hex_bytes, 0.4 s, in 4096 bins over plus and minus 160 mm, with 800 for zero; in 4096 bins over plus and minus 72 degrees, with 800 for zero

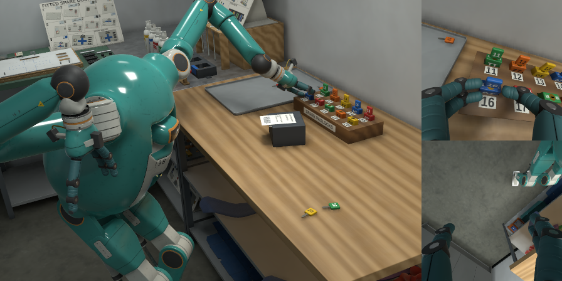R -298 565 949, 0 100 0, 34 0 94, 126, tips 0 -75 146, 12 74 147, -12 74 147. L 312 747 1837, 76 62 21, 43 -22 -88, 29, tips 0 24 130, 12 -22 131, -12 -22 131. Base. Camera 818, -3 45 89, 100 8 0

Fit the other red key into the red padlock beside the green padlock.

8008008008008008000008008008008008008008008008008A47B67568077E47F2C5C8008008008007F48018007ED806800800800
